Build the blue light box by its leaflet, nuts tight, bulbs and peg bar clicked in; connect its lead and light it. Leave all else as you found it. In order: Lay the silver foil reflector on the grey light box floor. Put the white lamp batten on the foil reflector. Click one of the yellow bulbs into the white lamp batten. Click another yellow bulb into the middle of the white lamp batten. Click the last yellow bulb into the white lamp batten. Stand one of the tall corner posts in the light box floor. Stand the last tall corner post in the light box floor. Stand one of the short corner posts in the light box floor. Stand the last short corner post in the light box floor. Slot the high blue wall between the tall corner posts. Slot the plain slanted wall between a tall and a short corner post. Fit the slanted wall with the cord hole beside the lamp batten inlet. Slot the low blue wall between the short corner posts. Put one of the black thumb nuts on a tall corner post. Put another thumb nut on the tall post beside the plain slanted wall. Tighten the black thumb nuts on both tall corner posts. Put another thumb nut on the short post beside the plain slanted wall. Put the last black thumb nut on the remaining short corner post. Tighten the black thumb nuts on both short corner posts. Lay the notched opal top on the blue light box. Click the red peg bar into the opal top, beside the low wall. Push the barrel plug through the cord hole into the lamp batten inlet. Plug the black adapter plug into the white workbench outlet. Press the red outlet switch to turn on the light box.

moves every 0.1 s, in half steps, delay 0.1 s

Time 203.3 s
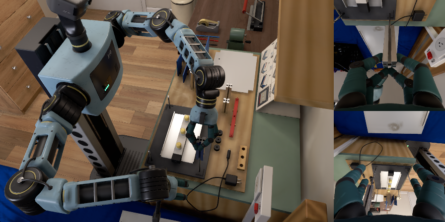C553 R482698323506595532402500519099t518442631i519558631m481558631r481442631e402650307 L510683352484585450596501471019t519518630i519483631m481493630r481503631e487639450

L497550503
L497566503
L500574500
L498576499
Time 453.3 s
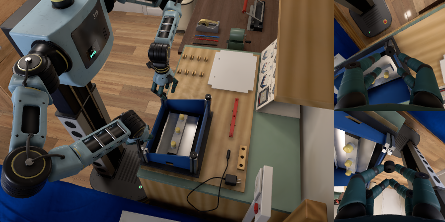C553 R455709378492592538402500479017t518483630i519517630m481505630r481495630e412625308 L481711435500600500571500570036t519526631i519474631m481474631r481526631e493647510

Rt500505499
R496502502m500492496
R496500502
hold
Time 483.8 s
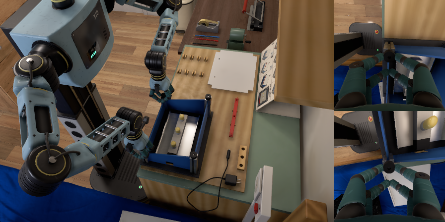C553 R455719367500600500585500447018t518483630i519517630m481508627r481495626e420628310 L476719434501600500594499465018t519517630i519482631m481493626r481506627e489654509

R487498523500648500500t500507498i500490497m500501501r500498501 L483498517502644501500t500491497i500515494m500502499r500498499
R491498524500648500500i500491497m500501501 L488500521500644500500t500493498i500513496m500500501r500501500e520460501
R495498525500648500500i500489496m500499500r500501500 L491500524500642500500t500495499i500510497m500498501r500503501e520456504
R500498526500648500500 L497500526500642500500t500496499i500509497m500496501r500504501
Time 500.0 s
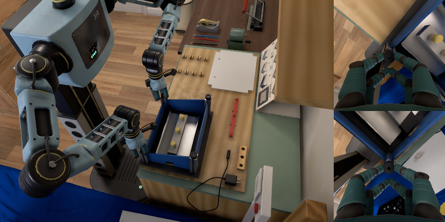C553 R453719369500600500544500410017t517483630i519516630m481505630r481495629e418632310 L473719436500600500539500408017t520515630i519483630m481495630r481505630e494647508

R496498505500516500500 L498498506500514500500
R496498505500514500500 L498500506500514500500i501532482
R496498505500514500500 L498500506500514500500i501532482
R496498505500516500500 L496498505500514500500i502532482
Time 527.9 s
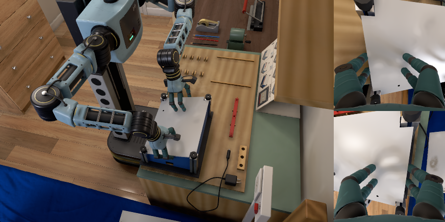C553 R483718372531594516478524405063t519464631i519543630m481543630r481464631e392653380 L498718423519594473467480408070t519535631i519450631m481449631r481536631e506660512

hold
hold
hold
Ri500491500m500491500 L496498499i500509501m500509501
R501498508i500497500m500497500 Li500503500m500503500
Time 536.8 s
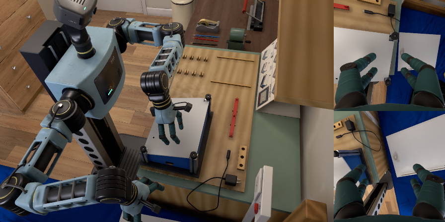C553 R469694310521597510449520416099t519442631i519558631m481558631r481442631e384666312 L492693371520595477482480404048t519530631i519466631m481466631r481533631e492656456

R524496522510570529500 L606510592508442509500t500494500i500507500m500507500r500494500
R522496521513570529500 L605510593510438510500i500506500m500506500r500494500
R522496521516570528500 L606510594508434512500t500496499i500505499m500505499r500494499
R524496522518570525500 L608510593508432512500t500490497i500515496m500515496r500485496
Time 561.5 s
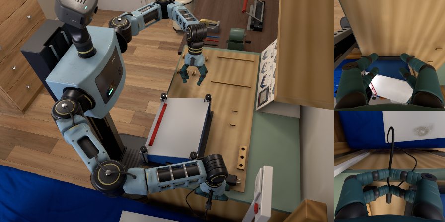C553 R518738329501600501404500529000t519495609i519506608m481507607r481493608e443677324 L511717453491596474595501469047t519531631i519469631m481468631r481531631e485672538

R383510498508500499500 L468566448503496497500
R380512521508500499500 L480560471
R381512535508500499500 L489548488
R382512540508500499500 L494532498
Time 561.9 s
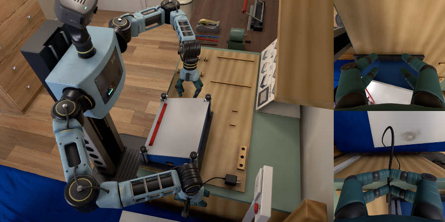C553 R499740328503600506404501529000t519495609i519506608m481507607r481493608e424677314 L506727444492597476596500471050t519533631i519467631m481467631r481533631e490675532

R387512544
R406512552 L499506502
R435512561504498501500
R466510557
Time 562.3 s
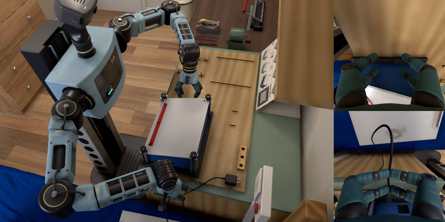C553 R482742336504600508404501529000t519495609i519506608m481507607r481493608e408675310 L505730444493597476596500471050t519533631i519467631m481467632r481533631e490677531

R488508550
R498504534
hold
hold
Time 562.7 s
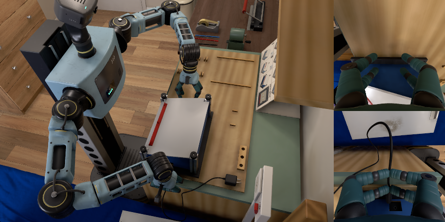C553 R479743343503600509404501528000t519495609i519506608m481507607r481493608e407676310 L506730444493597476596500471050t519533631i519467631m481467632r481533631e490677531

R499498504
hold
hold
hold
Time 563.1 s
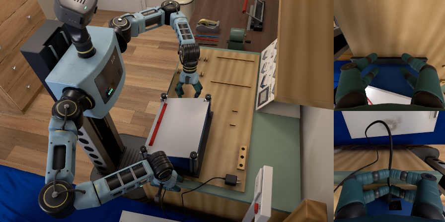C553 R479743344503600509404500528000t519495609i519506608m481507607r481493608e407676310 L506730444493597476596500471050t519533631i519467631m481467632r481533631e490677532

hold
hold
R500500503 L499500502
L499500504
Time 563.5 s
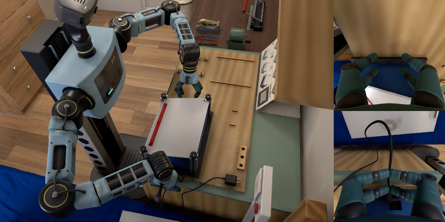C553 R479743344503599510404500528000t519495609i519506608m481507607r481493608e408676310 L506730444493597476596500471050t519533631i519467631m481467631r481533631e490677532

hold
hold
L499500502
hold
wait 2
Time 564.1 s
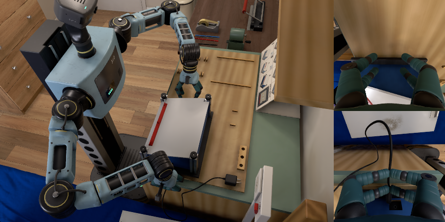C553 R480743344503599510404500528000t519495609i519506608m481507607r481493608e408676310 L506731444493597476596500471050t519533631i519467631m481467631r481533631e489677532

R489496507493498502500 L496508492
R480494512486496504500 L494516485
R479494519483494505500 L492524478
R487494523486496504500 L491524477
R494496526 L492518475
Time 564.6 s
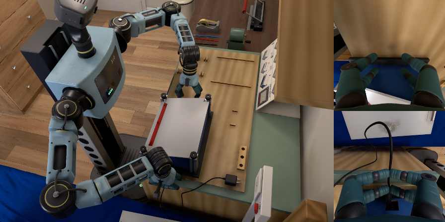C553 R477743345502600504404500526000t519495609i519506608m481507607r481493608e408676310 L505733442493597476596500471050t519533631i519467631m481467632r481533631e491678530

R501498527 L491512477
L493506484
R501500511
hold
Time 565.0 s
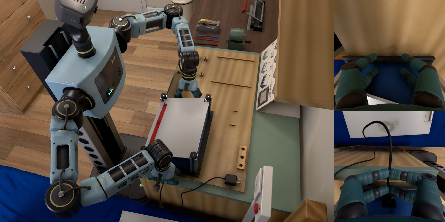C553 R477743349500600500403500526000t519495609i519506608m481507607r481493608e411677311 L504735438493597476596500471050t519533631i519467631m481467632r481533631e492680527

hold
Lm500500499
R497498500
R499498502
R501498506
R501498508500498500500
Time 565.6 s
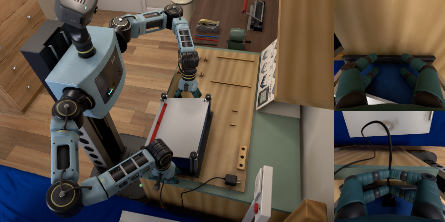C553 R477743349500600501403500526000t519495609i519506608m481507607r481493608e412677311 L504736438493597476596500471050t519533631i519467631m481467631r481533631e492680527

R501498511
R500498513i500486489
R501498514
R501498514
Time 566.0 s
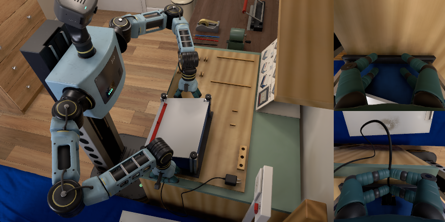C553 R478743351500600501403500525000t519495609i519506608m481507607r481493608e413677311 L504736438493597476596500471050t519533631i519467631m481467631r481533631e492680527

R499498502 Lm500500501
hold
Rr500512490 Lr500501500
hold
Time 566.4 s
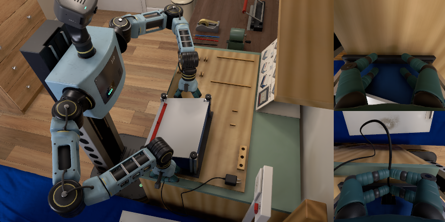C553 R478742351500600501403500525000t519495609i519506608m481507607r481493608e413678311 L504736438493597476596500471050t519533631i519467631m481467631r481533631e492680527

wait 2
Lr500499500
R499498504 Lr500499500
R501498506 Lm500500499
R502498510500500497500
R503498513
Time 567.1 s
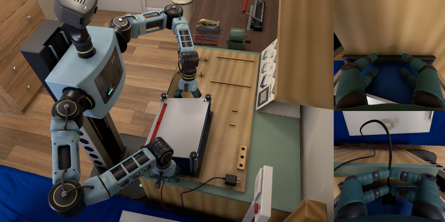C553 R478742351500600501403500525000t519495609i519506608m481507607r481493608e413678311 L504736438493597476596500471050t519533631i519467631m481467631r481533631e492680527

R502496517 Lr500501500
R503496518
R504496521
R504496521
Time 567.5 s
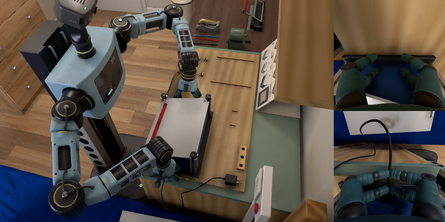C553 R478742352501600501403501525000t519495609i519506608m481507607r481493608e413678311 L504736438493597476596500471050t519533631i519467631m481467631r481533631e492680527

R503496518
R505496522
Lm500500501
hold
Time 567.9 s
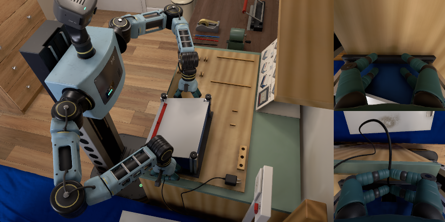C553 R479742353501600501403501525000t519495609i519506608m481507608r481493608e414678311 L504736438493597476596500471050t519533631i519467631m481467631r481533631e492680527

Lr500500501
R502498517m500488490
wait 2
R500498510t500508493i500488489m500489491r500511490 L497500500
R497498503t500500497i500497495m500497496r500503495 L497500500500500500500
R497498500t500489500i500509500m500509501r500491500
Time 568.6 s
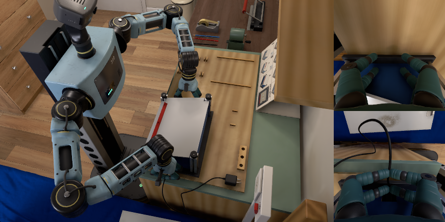C553 R479742353501600501403501525000t519495609i519506608m481507608r481493608e415678311 L504735438493597476596500471050t519533631i519467631m481467631r481533632e492680527

Rt500484501i500516501m500515502r500486501
Rt500485501i500516501m500515502r500485502 Lr500500499
Rt500492500i500510501m500509501r500491501
Rt500498500i500504500
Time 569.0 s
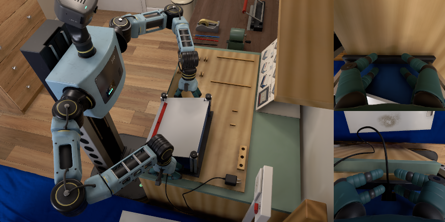C553 R479742354501600501403501525022t519480609i519519609m481519609r481481609e414678311 L504736439493597476596500471050t519533631i519467631m481467631r481533632e492680527

Rm500501500r500499500 L499498502
hold
hold
hold
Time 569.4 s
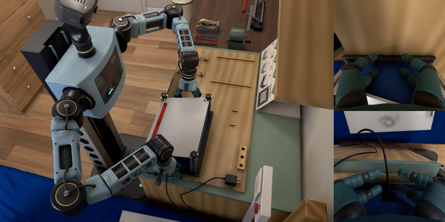C553 R479742353501600501403501525028t519478609i519522609m481522609r481477609e414678311 L504735439493597476596500471050t519533631i519467631m481467631r481533631e492680527

Lm500500499
hold
hold
Rt500500501i500500501m500500501r500500501
Rt500494508i500506508m500506508r500494508 Lm500499500
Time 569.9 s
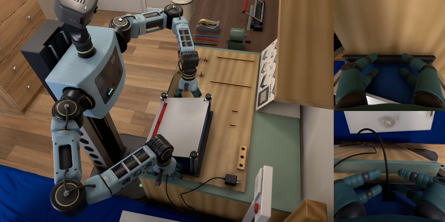C553 R479742353501600501403501525028t519478609i519522609m481522609r481477609e414678311 L504735439493597476596500471050t519533631i519467631m481467631r481533631e492680527

Rt500481518i500520519m500520519r500480519
Rt500467520i500535521m500535521r500466521
Rt500465512i500535513m500536513r500465513 Lr500500501
R497504500500502500500t500477504i500523505m500523505r500472507 Lm500500501
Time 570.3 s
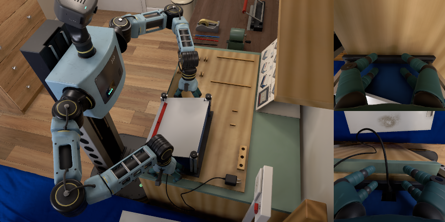C553 R478741353502600501403502525081t519451630i519548630m481547630r481462628e414677311 L504735439493597476596500471050t519533631i519467631m481467631r481533631e492680527

Rt500489500i500513500m500513500r500475500
Rr500483498
Rm500504499r500489497
R497502497t500507500i500493500m500494500r500506500 L499494504t500507500i500493500m500493499r500508499
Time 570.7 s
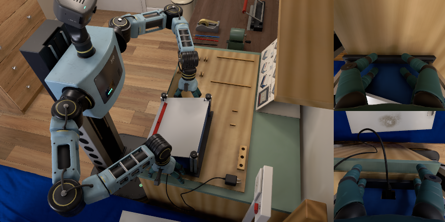C553 R479741353503600501403503525112t519434631i519566631m481566631r481434631e413678311 L504735439493597476596500471050t519533631i519467631m481466631r481533632e492680527

R491484477t500512500i500488500m500488500r500514501 L505480525t500519500i500481500m500479499r500523499
R484460459t500511500i500489500m500488500r500515502 L515462548t500524500i500476500m500469497r500532497
R484424459t500511500i500489500m500489500r500514501 L526440570498502499500t500517500m500480499r500520499
R487392471t500511500i500489500m500489500r500512500 L532424581497504500500m500492500r500507500
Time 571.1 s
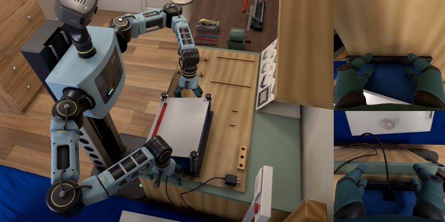C553 R478739350502600501403502526095t519445631i519556631m481556632r481442631e411676310 L505733442493597476596500471082t519550631i519452631m481449631r481552631e491678529

R494370488499496502500t500511500i500489500m500489500r500511500 L542418588496504502500m500501501
R503364497499490502500t500511500i500489500m500489500r500511500 L549418594495506503500
R517366501495474503500t500511500i500489500m500489500r500511500 L553420597495508503500r500499500
R536374501490456502500t500510500i500489500m500489500r500511500 L554420598493510502500
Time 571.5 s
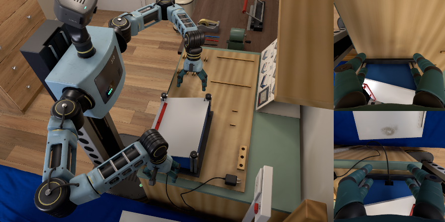C553 R477720346502600501403502524069t519458631i519544632m481544632r481455631e408672310 L512720455492596474595500469099t519558631i519443631m481441631r481559631e484673539

R564396498487442503500t500505500i500496500m500496500r500510500e587472517 L554420595492510504500e477484522
R588424497486432501500t500503500i500495500m500495500r500505500 L555420594492510504500e477480522
R602454495484428500500t500502499i500497499m500497499 L553420593492508504500
R608476495484426497500t500507498i500490498m500490498r500508498 L552422589493508502500
